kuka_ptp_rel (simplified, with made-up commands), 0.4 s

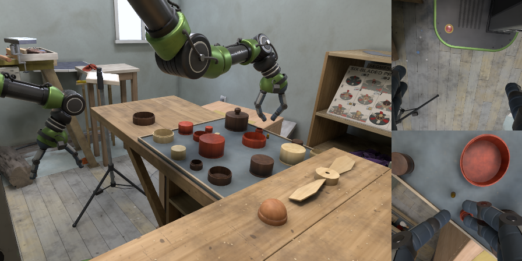R joints -11 36 60 -32 -72 -124, 720 -153 890, 0 0 -100, -75 66 0, 15, tips 0 -17 145, 12 16 147, -12 16 147. L joints 1 -40 109 0 -108 -1, 101 222 700, 0 0 -100, -100 0 0, 126, tips 0 75 145, 12 -74 147, -12 -74 147. Torso joints 653. Base. Camera -68 -714 1196, 59 72 -37, 78 -62 4

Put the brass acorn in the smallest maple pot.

R: PTP_REL {A1 0.33, A2 1.60, A3 -11.07, A4 -2.41, A5 8.28, A6 5.55}
R: GRIP(15.5)
L: PTP_REL {A1 0.05, A2 -0.03, A3 0.02, A4 -0.03, A5 0.03, A6 -0.05}
